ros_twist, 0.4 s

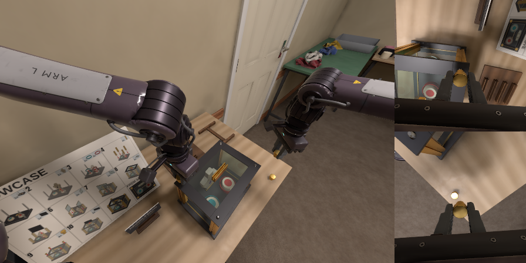R 486 -288 180, 0 0 -100, 99 16 0, 23. L 348 66 219, -1 0 -100, 60 80 0, 23. Base. Head 3 46. Camera 137 2 642, 69 4 -72, 5 -100 0

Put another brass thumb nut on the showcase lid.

right_twist: {linear: {x: -0.082, y: 0.127, z: 0.121}, angular: {x: 0.00, y: 0.00, z: 0.78}}
right_gripper: {position: 0.015}
left_twist: {linear: {x: -0.002, y: 0.002, z: 0.000}, angular: {x: 0.00, y: 0.00, z: 0.00}}
left_gripper: {position: 0.014}
cmd_vel: {linear: {x: 0.000, y: 0.000}, angular: {z: 0.000}}
head: {pan: 0.00, tilt: 0.00}
